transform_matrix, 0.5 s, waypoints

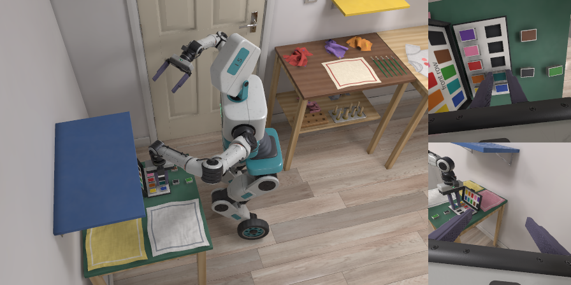R 434 -134 1081, 63 68 -38, 73 -68 0, 128. L 450 299 826, 0 0 -100, -98 -20 0, 31. Base. Camera 263 1407 2419, -4 -65 -76, -100 5 1
right matrix: 0.257 0.731 0.632 0.434 0.275 -0.683 0.677 -0.134 0.926 0.000 -0.377 1.081; gripper: 0.128
left matrix: 0.199 -0.980 0.003 0.450 -0.980 -0.199 -0.001 0.299 0.002 -0.003 -1.000 0.826; gripper: 0.031
base: 0.000 0.000 0.000

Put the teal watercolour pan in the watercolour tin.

right matrix: 0.257 0.731 0.632 0.434 0.275 -0.682 0.677 -0.134 0.926 0.000 -0.377 1.081
left matrix: 0.199 -0.980 0.003 0.450 -0.980 -0.199 -0.001 0.298 0.001 -0.002 -1.000 0.824; gripper: 0.046
